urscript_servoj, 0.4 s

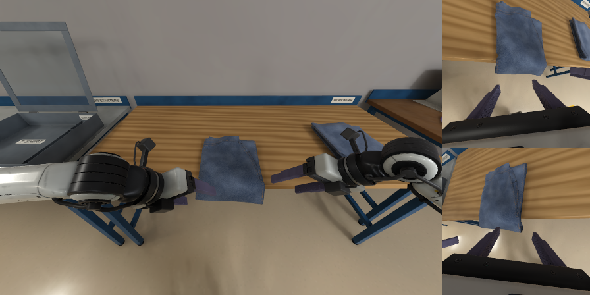R joints 25 62 -20 130 -105 76 56, 437 -208 116, 39 43 -81, -4 -88 -48, 90. L joints 81 52 -85 139 -119 67 99, 394 70 118, 40 -41 -82, 4 -89 46, 89. Torso joints 326. Base. Head 0 40. Camera 155 0 504, 76 0 -64, 0 -100 0
servoj([0.4417, 1.0855, -0.3499, 2.2612, -1.8395, 1.3269, 0.9738]) # right
rq_move(77) # right
servoj([1.4138, 0.9105, -1.4918, 2.4262, -2.0824, 1.1625, 1.7310]) # left
rq_move(78) # left
set_torso([0.326])
set_base([0.000, 0.000, 0.0000])
set_head([0.0017, 0.6997])

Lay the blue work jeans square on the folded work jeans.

servoj([-0.1558, 1.2306, 0.0012, 2.3458, -1.8427, 0.8584, 0.9957]) # right
servoj([1.1686, 1.0461, -1.5023, 2.5016, -2.5077, 0.9424, 1.9525]) # left
